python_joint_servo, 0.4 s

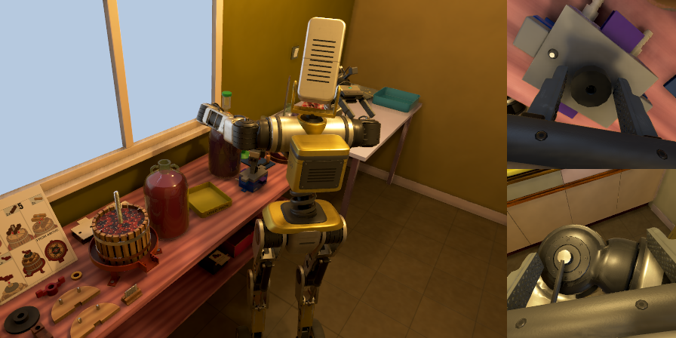R joints 70 2 -25 134 0 100 -38, 65 -193 534, -82 -33 -48, -44 88 15, 110. L joints 83 25 -112 93 78 -69 -41, 434 106 96, 3 6 -100, 92 -38 0, 49. Torso joints 475. Base. Camera -1042 416 999, 84 -18 -52, -16 -98 7
right.servo_j([1.215, 0.035, -0.433, 2.336, 0.008, 1.748, -0.657])
right.gripper.move(0.110)
left.servo_j([1.441, 0.443, -1.948, 1.621, 1.370, -1.198, -0.709])
left.gripper.move(0.049)
torso.move(0.475)
base.move(0.000, 0.000, 0.000)

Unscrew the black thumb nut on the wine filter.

right.servo_j([1.216, 0.036, -0.432, 2.336, 0.009, 1.749, -0.658])
left.servo_j([1.450, 0.452, -1.963, 1.642, 1.352, -1.169, -1.086])
